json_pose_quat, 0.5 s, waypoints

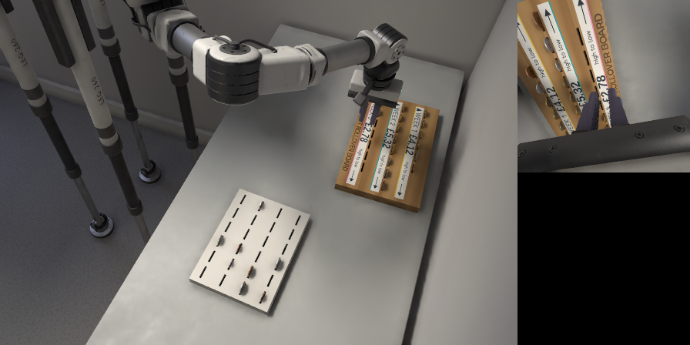R 718 142 102, 1 1 -100, -99 -17 -1, 16. Base. Camera 897 -682 978, -30 51 -81, 86 51 0
{"arm": {"position": [0.718, 0.142, 0.102], "rotation": [0.006, -0.765, 0.644, 0.000], "gripper": 0.016}, "base": [0.000, 0.000, 0.000]}

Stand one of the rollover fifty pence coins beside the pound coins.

{"arm": {"position": [0.712, -0.055, 0.103], "rotation": [0.001, -0.758, 0.652, 0.003]}}
